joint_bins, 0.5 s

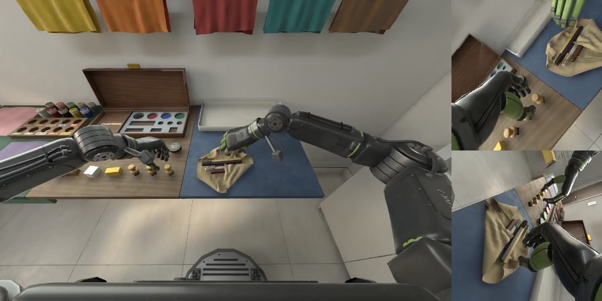R joints 75 38 -79 102 88 -53 -49, 487 -33 881, 37 6 -93, -19 98 -1, 30, tips 15 25 124, 21 70 126, 4 70 125, -12 70 121, -28 72 109. L joints 64 72 -68 130 59 -64 41, 424 235 894, 0 1 -100, -94 34 0, 28, tips 15 -25 125, 21 -68 126, 4 -68 125, -13 -69 121, -28 -71 110. Torso joints 363. Base. Head 0 49. Camera 101 1 1329, 66 0 -75, 0 -100 0

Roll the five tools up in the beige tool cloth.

131 126 131 122 166 109 142 80 128 128 128 128 128 128 128 128 128 128 128 128 128 128 128 128 128 128 128 128 128 128 77 128 128 128 128 128 128 128 128 128 128 128 128 128 128 128 128 128 128 128 128 128
